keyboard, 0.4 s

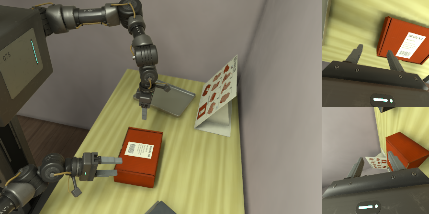R -100 744 540, 94 24 24, -26 97 4, 70. L -7 746 854, 0 100 0, -14 0 -99, 70. Base. Camera 917, 5 64 77, 100 -8 0

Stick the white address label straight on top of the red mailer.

esc
